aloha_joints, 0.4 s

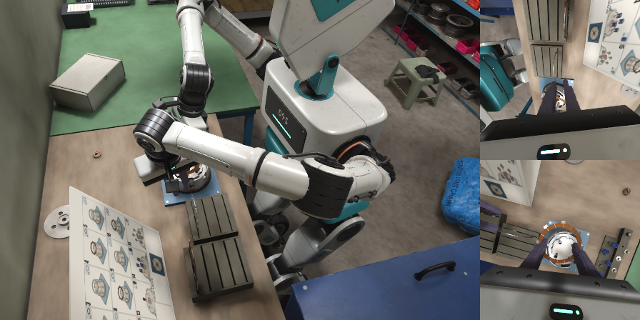R joints 134 25 -112 111 -65 73 -102, 416 -73 129, 22 1 -98, -1 -100 -1, 64. L joints 128 20 -115 77 -39 87 -40, 458 60 177, -15 -20 -97, 99 1 -16, 18. Torso joints 278. Base. Camera 565 572 855, -31 -59 -74, -91 41 5
[2.236, 0.343, -2.007, 1.347, -0.680, 1.511, -0.692, 0.14, 2.347, 0.432, -1.963, 1.944, -1.137, 1.270, -1.785, 0.50, 0.278, 0.000, 0.000, 0.000]

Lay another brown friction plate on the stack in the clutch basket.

[2.320, 0.334, -2.025, 1.576, -0.823, 1.433, -0.673, 0.11, 2.279, 0.460, -1.976, 1.867, -0.999, 1.356, -1.779, 0.53, 0.278, 0.000, 0.000, 0.000]
